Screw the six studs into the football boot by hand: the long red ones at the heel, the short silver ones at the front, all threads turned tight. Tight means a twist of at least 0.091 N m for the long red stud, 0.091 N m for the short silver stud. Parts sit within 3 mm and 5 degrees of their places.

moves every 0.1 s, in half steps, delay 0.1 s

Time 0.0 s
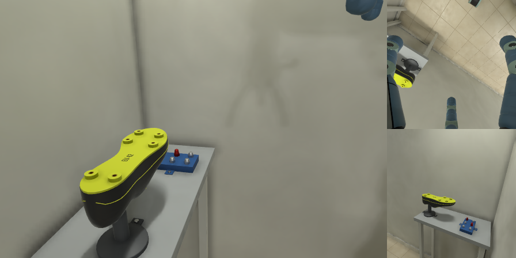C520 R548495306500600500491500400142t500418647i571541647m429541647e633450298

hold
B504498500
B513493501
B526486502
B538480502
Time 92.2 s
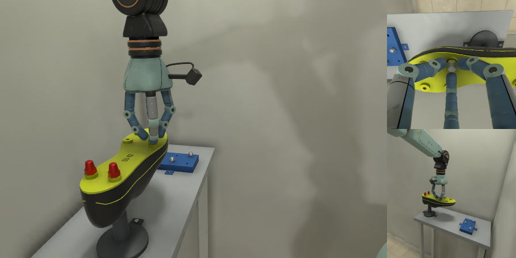C520 R478547366500600500447500415019t500483647i515509646m485508647e557462336

R500500500500382500500
R500500500500380500500
R500500500500382500500t500505500i496498500m505497500
R500500500500382500500
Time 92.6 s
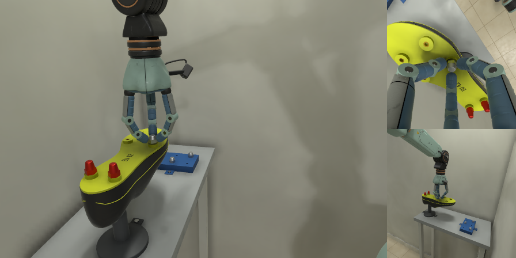C520 R478547366500600500533500406019t500483647i515509646m485508647e557462336

R500500500500390500500t500506500i496497500m505497500
R500500500500432500500t500501499i498499500m501500499
R500500500500474500500t500505497i495496497m508497496
Rt500506497i494495496m510496495
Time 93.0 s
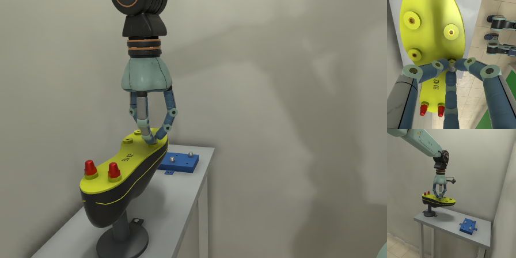C520 R478546366500600500583500444012t500487647i512508647m487506647e557462336

Ri493495496
R500502500500510500500
R501504502500550500500t500505498m506498497
R501504502500594500500i494497497
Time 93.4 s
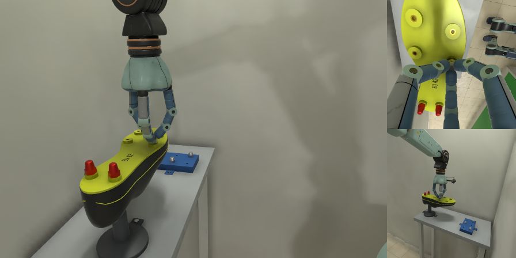C520 R478546366500600500582500442007t500488646i511506646m491505646e557462336

R501504502500616500500m505496497
R501504502500620500500i494498497
R500504500500620500500
R500504500500622500500
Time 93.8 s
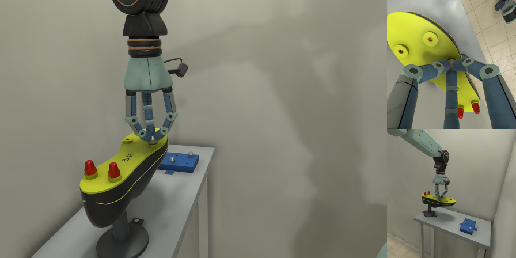C520 R478546366499600500506500400007t500489646i511505645m491506646e557462336

R500504500500620500500
R500502500499620498500
R500502500499620498500
R500504500500622500500
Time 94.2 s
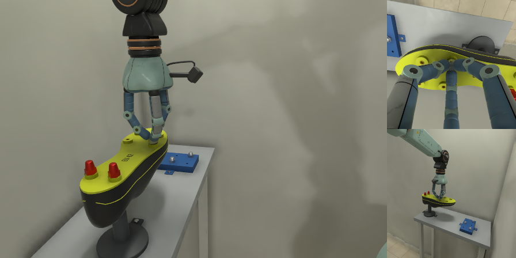C520 R478546366500600500425500434007t500489646i511505645m491505646e557462336

R502504499500620500500t500506497i492498497m506495497
R500502500500620500500
R500502500500620500500
R500504500500620500500
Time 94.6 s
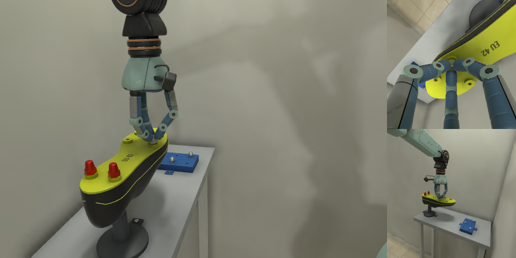C520 R478546366500600500400500507007t500489646i511506646m491505646e557462336

R500504500498618501500
R500504500501620502500
R499504498500620500500
R499504498500622500500
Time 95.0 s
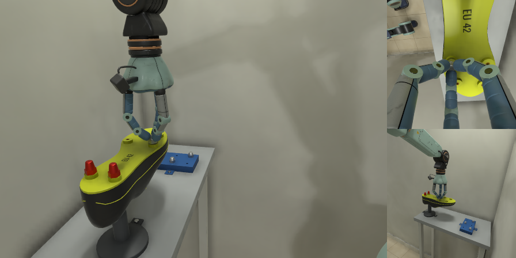C520 R478546366500600500452500588007t500489646i510506646m491505646e557462336

R498504501500620500500
R498504501500620500500
R498504501501620502500
R500504500501620502500
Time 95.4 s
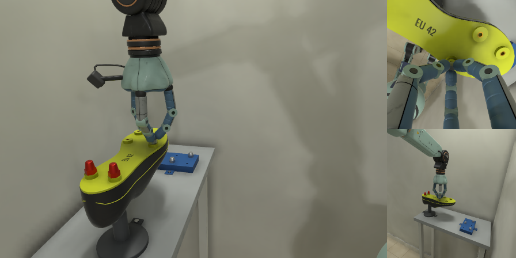C520 R478546366501600500529500596007t500489646i510506646m490505646e556462336

R500504500498620501500
R498504501498620501500
R498504501500620500500
R498504501500610500500t500505498i494498497m504497498
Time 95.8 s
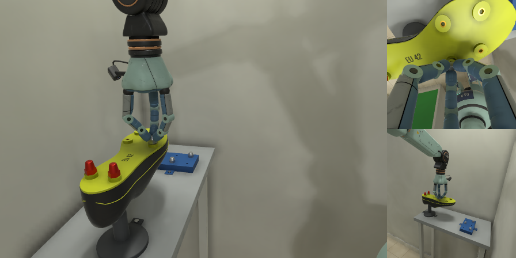C520 R478546366500600500596500527007t500489646i510506646m490505646e557462336

R500504500500570500500t500502499i498499499m502499499
R501504502500516500500t500499500i501500500m499500500
R501504502502452499500t500497500i503502500m497502500
R500504500502406499500t500496500i504502500m496502500
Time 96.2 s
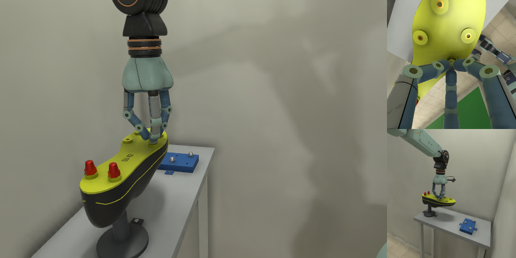C520 R478546366500600500600500493009t500487646i511506646m489505646e557462336

R498502501500386500500i503502500
R498500501500382500500i501501500
R500500500500380500500t500499500i500501500m499501500
R500500500500382500500t500499500i501500500m499501500
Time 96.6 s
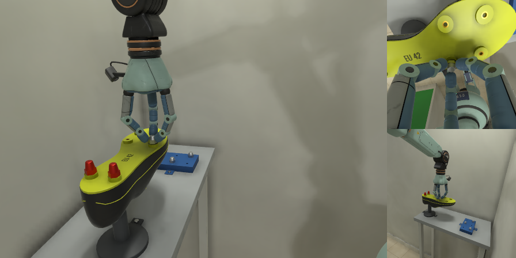C520 R478547366500600500571500571016t500484646i514508646m486507646e557462336

R500500500500382500500m499502500
R500500500500382500500t500499500i501500501
R500500500500382500500
R500500500500382500500
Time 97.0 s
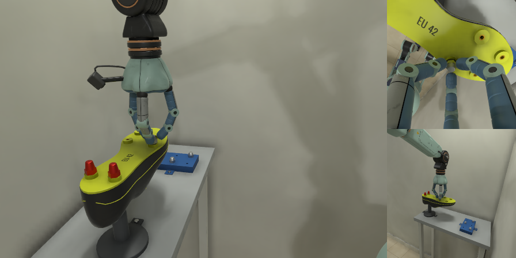C520 R478547366500600500488500599018t500483646i515508646m485509646e557462336

R500500500502384499500
R500500500502382499500
R500500500499380498500
R500500500499382498500
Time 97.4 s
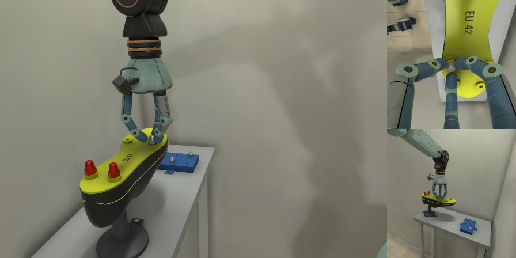C520 R478547366500600500415500553019t500483646i515508647m485509646e557462336

R500500500500382500500
R500500500500380500500
R500500500500382500500
R500500500502382499500
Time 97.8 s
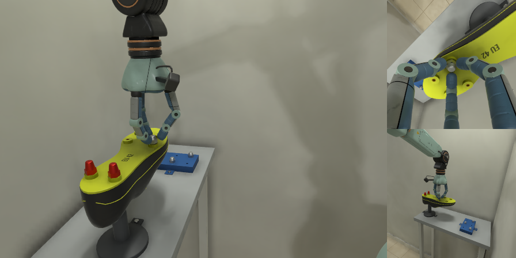C520 R478547366500600500406500467019t500483646i515508647m485509646e557462336

R500500500502382499500
R500500500500380500500
R500500500500382500500
R500500500500384500500
